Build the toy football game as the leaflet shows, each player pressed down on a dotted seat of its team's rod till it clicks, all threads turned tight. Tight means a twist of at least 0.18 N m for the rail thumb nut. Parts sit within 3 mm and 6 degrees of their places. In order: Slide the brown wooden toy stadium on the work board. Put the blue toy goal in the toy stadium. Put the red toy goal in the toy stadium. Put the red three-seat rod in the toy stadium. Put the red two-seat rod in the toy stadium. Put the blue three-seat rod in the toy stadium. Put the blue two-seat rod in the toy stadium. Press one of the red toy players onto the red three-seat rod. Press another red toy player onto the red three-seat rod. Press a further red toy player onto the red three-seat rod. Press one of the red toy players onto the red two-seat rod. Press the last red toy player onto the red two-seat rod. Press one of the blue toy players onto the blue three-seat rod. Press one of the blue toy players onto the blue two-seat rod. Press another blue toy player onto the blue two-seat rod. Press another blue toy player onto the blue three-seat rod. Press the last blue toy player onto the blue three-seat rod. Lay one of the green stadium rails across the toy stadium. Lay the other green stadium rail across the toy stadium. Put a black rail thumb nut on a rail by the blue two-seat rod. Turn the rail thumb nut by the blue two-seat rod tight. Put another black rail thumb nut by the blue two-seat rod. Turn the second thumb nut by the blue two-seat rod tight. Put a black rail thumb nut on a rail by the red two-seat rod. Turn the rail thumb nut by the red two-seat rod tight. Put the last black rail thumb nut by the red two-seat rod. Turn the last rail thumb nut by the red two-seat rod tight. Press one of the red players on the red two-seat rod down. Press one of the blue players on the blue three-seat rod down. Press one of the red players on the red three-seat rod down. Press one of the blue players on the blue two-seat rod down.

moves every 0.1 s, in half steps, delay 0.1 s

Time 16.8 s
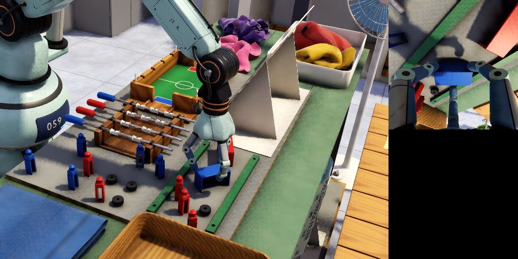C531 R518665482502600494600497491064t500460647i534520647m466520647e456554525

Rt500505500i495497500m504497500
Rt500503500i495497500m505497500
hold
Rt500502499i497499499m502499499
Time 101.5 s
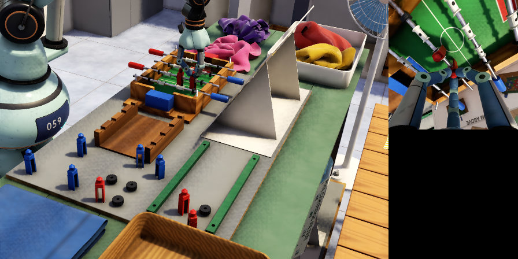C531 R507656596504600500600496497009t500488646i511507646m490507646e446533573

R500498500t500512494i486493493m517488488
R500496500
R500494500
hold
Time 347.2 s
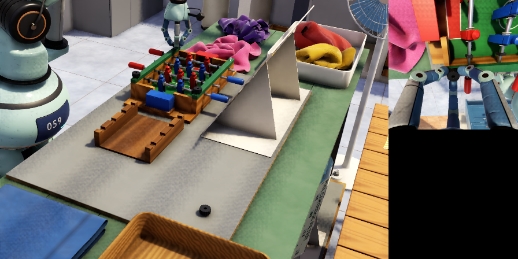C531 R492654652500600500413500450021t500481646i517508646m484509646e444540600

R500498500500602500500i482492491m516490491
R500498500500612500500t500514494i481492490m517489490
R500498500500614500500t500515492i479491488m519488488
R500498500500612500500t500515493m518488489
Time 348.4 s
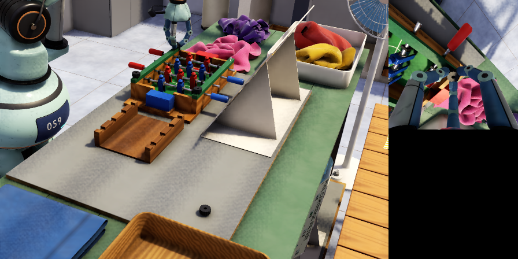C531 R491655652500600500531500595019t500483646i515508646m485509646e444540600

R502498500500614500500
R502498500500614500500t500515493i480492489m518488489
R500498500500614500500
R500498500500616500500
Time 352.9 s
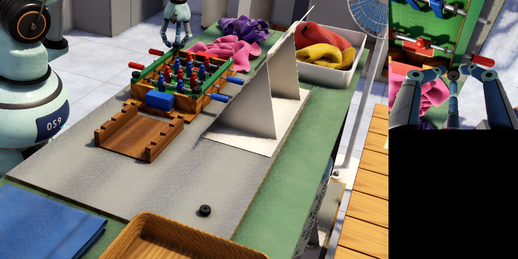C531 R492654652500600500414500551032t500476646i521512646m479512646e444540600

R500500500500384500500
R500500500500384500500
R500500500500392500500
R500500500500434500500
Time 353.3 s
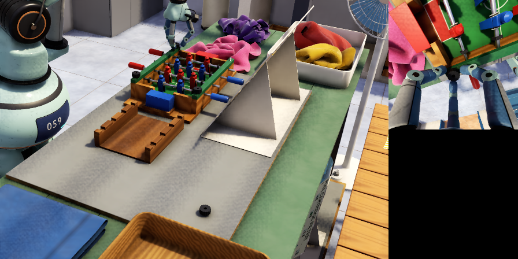C531 R492654652500600499406500467032t500476646i521512646m479512646e444540600

R500500500500476500500
hold
hold
R500500500500502500500t500504500i496498500m503498500
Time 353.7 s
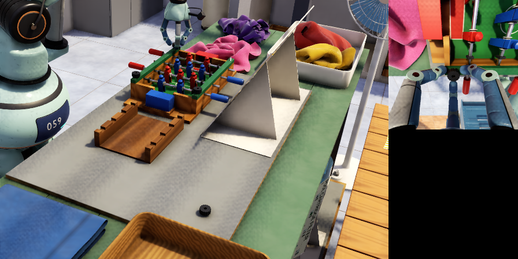C531 R492654652500600499420500440032t500476646i521512646m479512646e444540600

R500500500500504500500
R500500500500506500500t500504500
R500500500500510500500t500503500i497498500m503498500
R500500500500528500500t500501499i498499499m502499499
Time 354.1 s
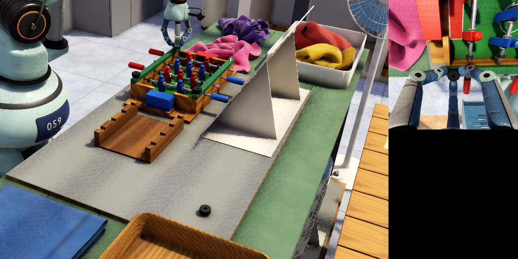C531 R492654652500600499418500443025t500480646i517510646m482511646e444540600

R500500500500552500500t500508496i488493494m512493494
R500500500500580500500t500516492i479489487m520488488
R500500500500602500500t500519490i475487484m523486485
R500498500500614500500
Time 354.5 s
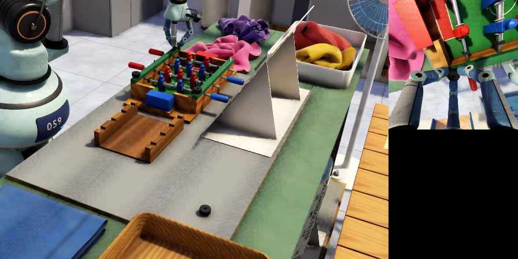C531 R492655652500600499403500476020t500482645i516508645m485509645e444540600

R498498500500614500500
R498498500500612498500
R500498500500616498500i475489485
R500498500502614500500
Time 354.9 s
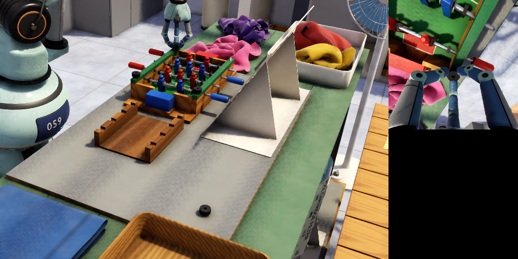C531 R492655652500600499418501557019t500483645i516507645m485509645e444540600

R500498500502614500500
R500498502500612500500
R500498502500614500500
R500498502502614500500
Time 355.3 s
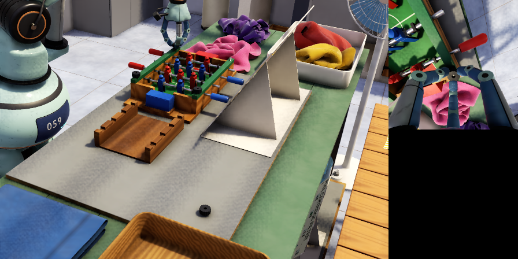C531 R492655652500600499490501599019t500483645i516507645m485509645e444540600

R500498500502614500500
R502498500500612500500
R502498502500614500500
R502498502500616500500
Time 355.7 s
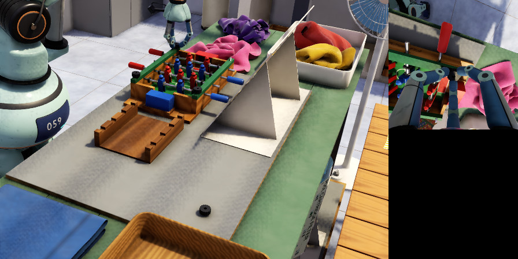C531 R491655652500600500568500574019t500483645i516507645m485509645e444540600

R502498500500614500500
R502498500500614500500
R502498500500614498500
R502498500500614498500
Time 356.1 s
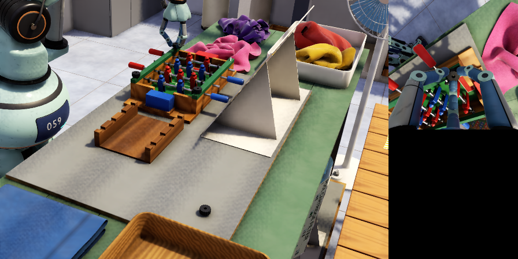C531 R491655652500600499600500497019t500483645i515507645m485509645e444540600

R502498500502614500500
R502498498502616500500
R500498498500614500500i476490485m521486486
R500498500500612500500
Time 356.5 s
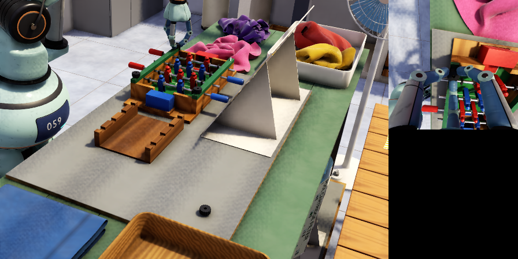C531 R492655652500600500562500422019t500483645i515507645m485509645e444540600

R500498498500614500500
R500498498500614500500
R500498500500608500500
R500498500500566500500i477487485m523490486
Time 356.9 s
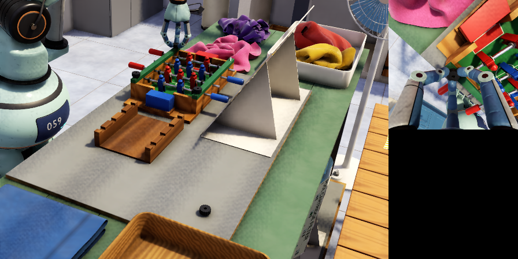C531 R492655652500600500482500402019t500483645i514509645m484507645e444540600

R500496500498524500500
Rt500515492i480488487m521492488
R500498500500500500500t500512495i484491491m516494492
hold
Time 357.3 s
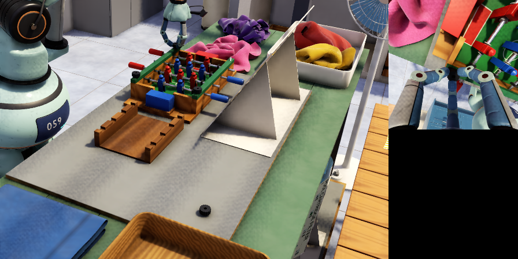C531 R492655652500600499454499411019t500483645i514509645m484507645e444540600

Rt500509496i488493493m513495494
R498498500500498500500t500503498i496497498m505498498
R498498498500492500500t500499500i501500500m499500500
R500498498500474500500t500497500i502501500m498501500
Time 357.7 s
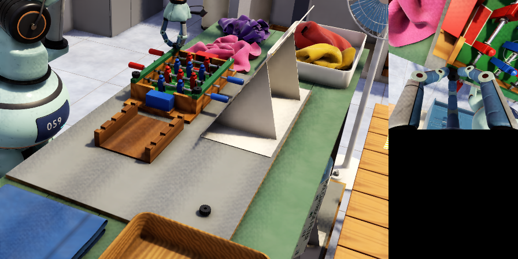C531 R492655652500600500455500411020t500482646i515509646m483508646e444540600

R500498500500452500500
R500500500500424500500
R500500500500400500500
R500500500500386500500
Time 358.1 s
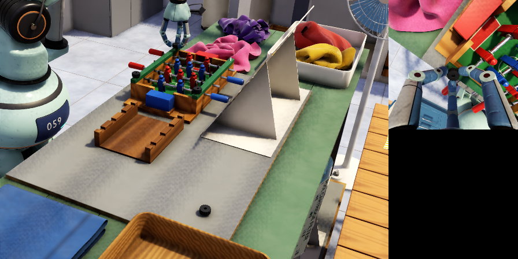C531 R492654652500600500488500401025t500479646i517511646m481508646e444540600

R500500500500386500500
R500500500500384500500i501501500
R500500500500384500500
R500500500500386500500
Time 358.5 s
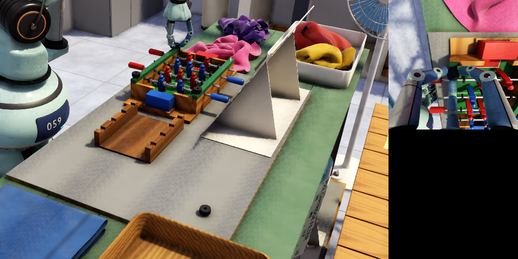C531 R492654652500600500575500434026t500479646i518511646m481509646e444540600

R500500500500386500500m500501500
R500500500500386500500t500499500i501500500m499501500
R500500500500384500500
R500500500498384500500t500498500i502500500m499502500
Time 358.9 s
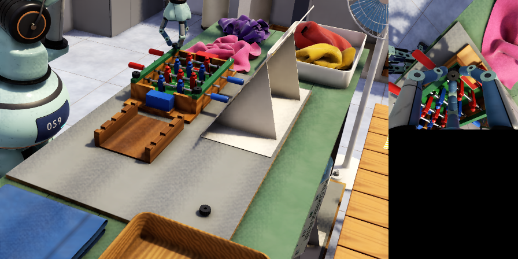C531 R492654652500600500600500502026t500479646i518511646m481509646e444540600

R500500500498386500500t500498501m499502501
R500500500500386500500i501501501
R500500500500386500500i501501501
R500500500500386500500t500499500
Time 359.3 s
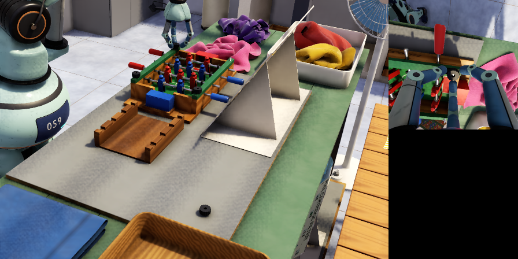C531 R492654652500600500563500578030t500477646i520512646m480511646e444540600

R500500500500384500500
R500500500500384500500
R500500500498386500500
R500500500498386500500
